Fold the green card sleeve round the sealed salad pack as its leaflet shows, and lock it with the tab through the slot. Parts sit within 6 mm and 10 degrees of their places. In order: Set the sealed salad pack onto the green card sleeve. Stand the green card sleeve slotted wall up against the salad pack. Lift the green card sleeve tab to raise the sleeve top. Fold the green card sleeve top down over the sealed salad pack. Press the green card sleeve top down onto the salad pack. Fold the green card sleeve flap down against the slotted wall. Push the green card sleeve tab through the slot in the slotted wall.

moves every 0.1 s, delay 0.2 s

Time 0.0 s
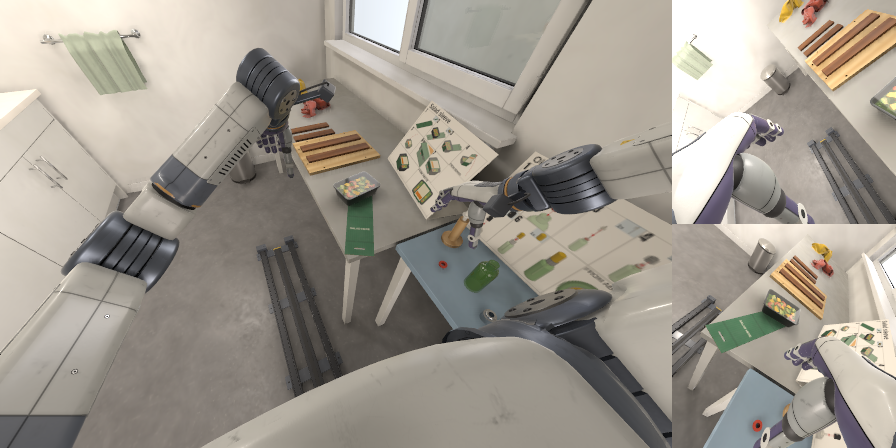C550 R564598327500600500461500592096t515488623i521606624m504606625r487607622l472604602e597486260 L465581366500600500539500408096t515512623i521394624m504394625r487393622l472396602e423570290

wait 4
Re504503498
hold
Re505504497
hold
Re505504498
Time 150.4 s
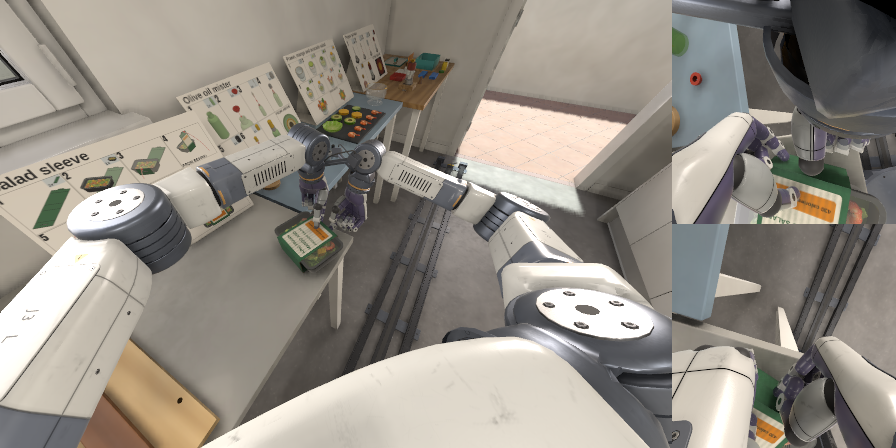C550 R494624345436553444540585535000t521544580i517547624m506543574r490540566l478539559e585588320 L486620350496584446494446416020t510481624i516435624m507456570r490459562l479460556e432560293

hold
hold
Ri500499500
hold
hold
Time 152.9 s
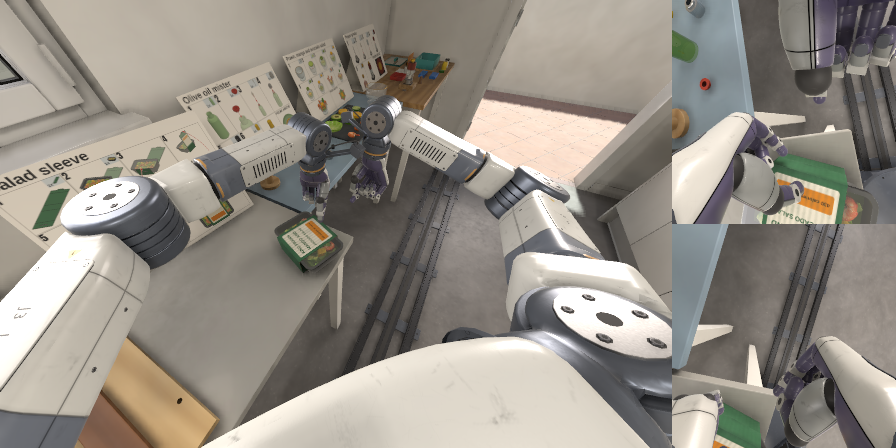C550 R511607360452577458558564551000t521544580i517548624m506543574r490540566l478539559e587574324 L487613350497585447494447415021t517478624i515427626m506457574r490460566l478460559e432556293

L477465466513504498500
L475466463515505498500
L477470465514504498500
R500500499 L481476471511503499500
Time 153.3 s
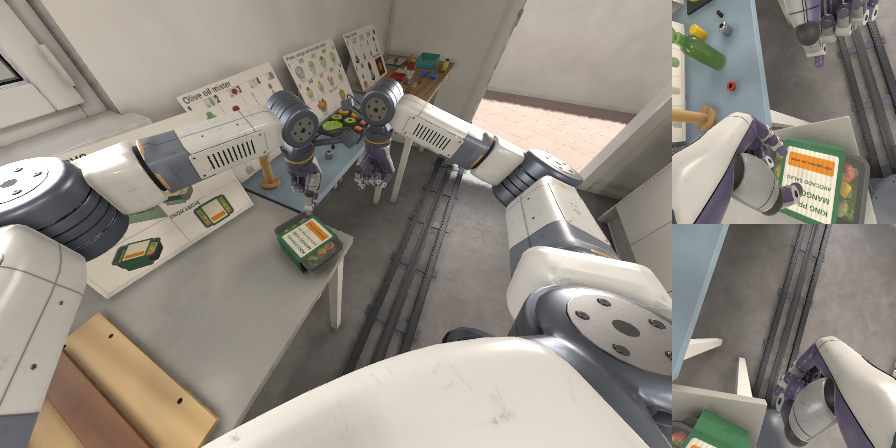C550 R513602363457582462562557554000t521544580i517548624m506543574r490540566l478539559e588568326 L481599342496591459490459409022t515479624i515427626m506457574r490460566l478460559e414548288

L489487484506502499500
L496495495
L500500500
hold
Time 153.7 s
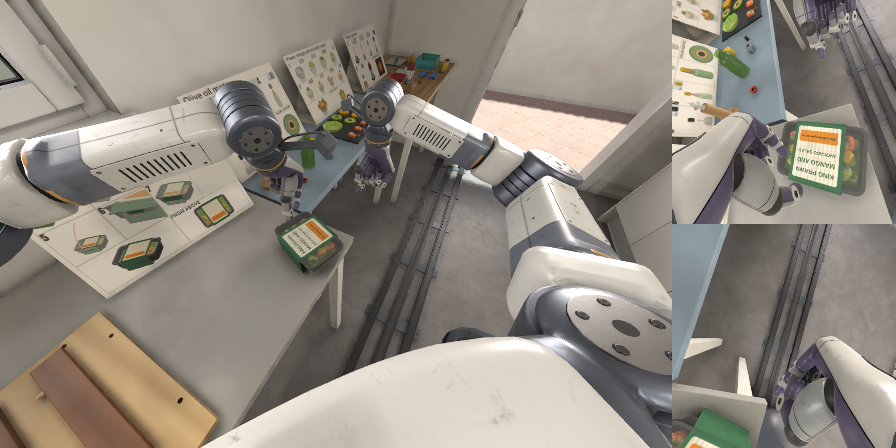C550 R513602363457582462562557554000t521544580i517548624m506543574r490540566l478539559e588568326 L473589331496597475485475404022t515479624i515427626m506457574r490460566l478460559e398543280

hold
hold
hold
L500500499
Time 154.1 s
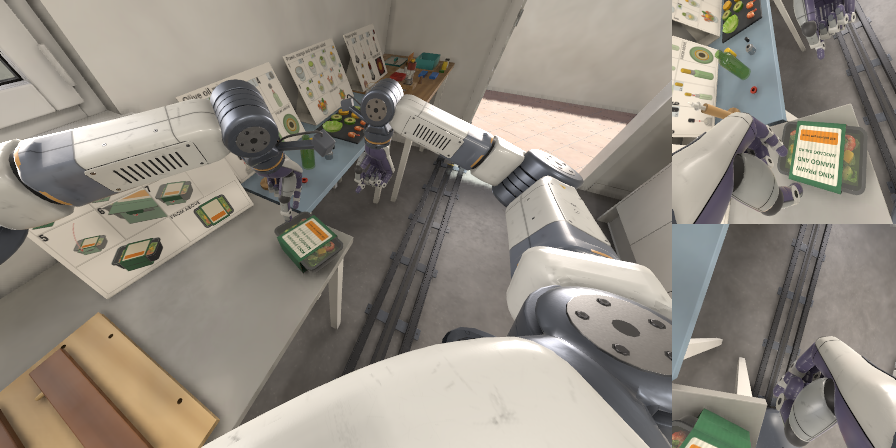C550 R513603363457582462562557554000t521544580i517548624m506543574r490540566l478539559e588568325 L473589331496597475485475404022t515479624i515427626m506457574r490460566l478460559e398543280

hold
hold
hold
hold
hold
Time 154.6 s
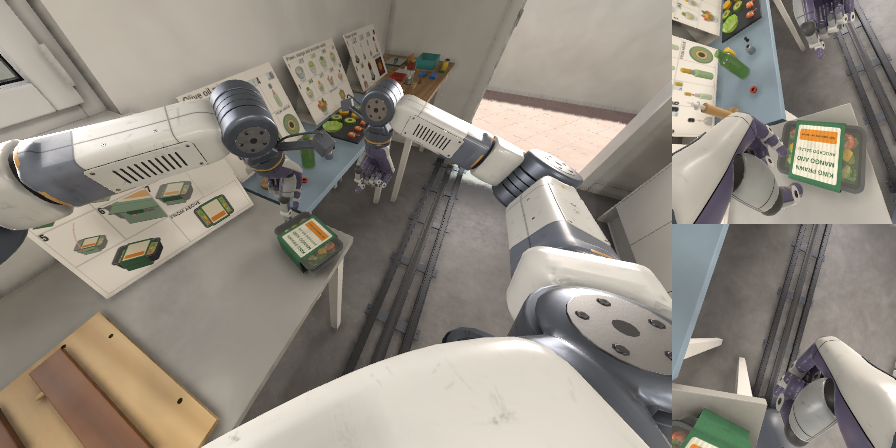C550 R513602363457582462562557554000t521544580i517548624m506543574r490540566l478539559e588568326 L473589331496597475485475404022t515479624i515427626m506457574r490460566l478460559e398543280

hold
hold
hold
hold
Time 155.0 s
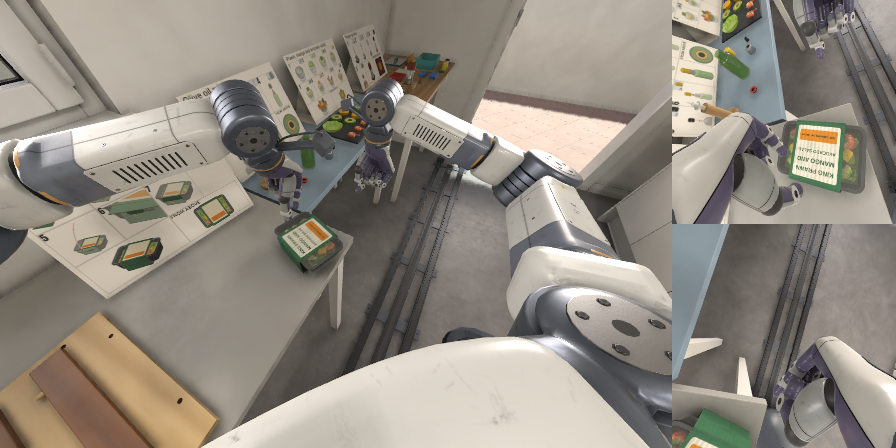C550 R513603363457582462562557554000t521544580i517548624m506543574r490540566l478539559e588568326 L473589331496597475485475404022t515479624i515427626m506457574r490460566l478460559e398543280

hold
hold
hold
hold
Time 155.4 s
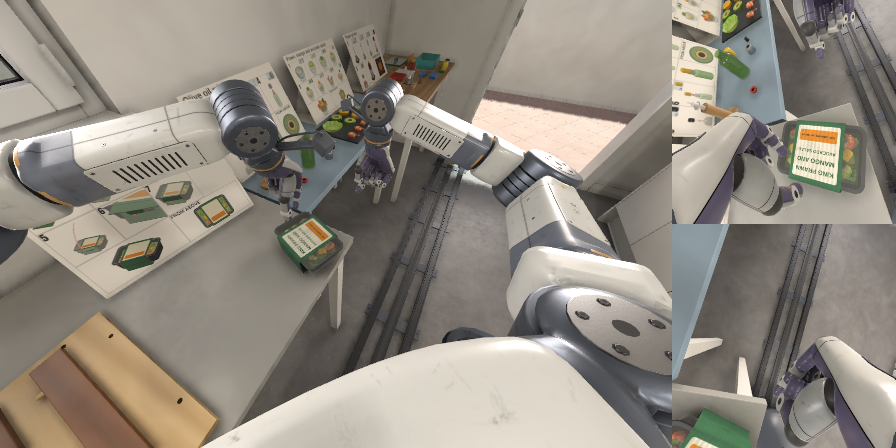C550 R513603363457582462562557554000t521544580i517548624m506543574r490540566l478539559e588568326 L473589331496597475485475404022t515479624i515427626m506457574r490460566l478460559e398543280

done
